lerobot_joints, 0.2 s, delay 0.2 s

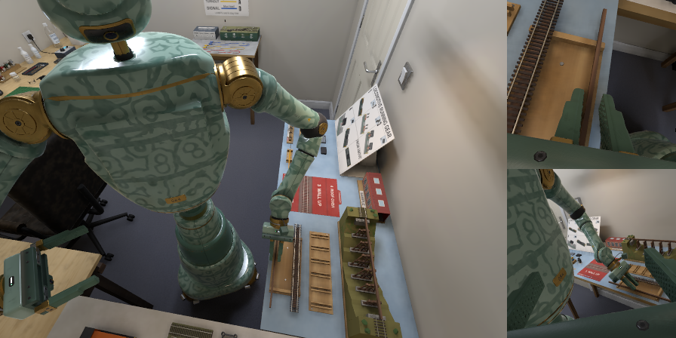R joints 24 51 -25 108 -68 94 -102, 322 -155 1258, -32 95 -7, 95 31 -5, 110. L joints -6 55 -56 98 -35 -24 -87, 288 277 848, 64 -28 -71, -40 -92 0, 19. Torso joints 525. Base. Camera 580 146 1726, -63 14 -76, 25 97 -3
{"right_j1.pos": 23.7, "right_j2.pos": 51.2, "right_j3.pos": -25.4, "right_j4.pos": 108.4, "right_j5.pos": -68.5, "right_j6.pos": 94.3, "right_j7.pos": -102.0, "right_grip.pos": 100, "left_j1.pos": -5.9, "left_j2.pos": 54.8, "left_j3.pos": -56.3, "left_j4.pos": 97.9, "left_j5.pos": -34.8, "left_j6.pos": -23.6, "left_j7.pos": -86.8, "left_grip.pos": 17, "t1.pos": 524.5, "forward.pos": 0.0, "left.pos": 0.0, "turn_left.pos": 0.0}

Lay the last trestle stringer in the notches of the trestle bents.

{"right_j1.pos": 23.7, "right_j2.pos": 51.2, "right_j3.pos": -25.4, "right_j4.pos": 108.4, "right_j5.pos": -68.5, "right_j6.pos": 94.3, "right_j7.pos": -102.0, "right_grip.pos": 100, "left_j1.pos": -6.5, "left_j2.pos": 51.2, "left_j3.pos": -54.8, "left_j4.pos": 92.4, "left_j5.pos": -39.7, "left_j6.pos": -20.3, "left_j7.pos": -85.5, "left_grip.pos": 17, "t1.pos": 524.6, "forward.pos": 0.2, "left.pos": -0.1, "turn_left.pos": 0.0}
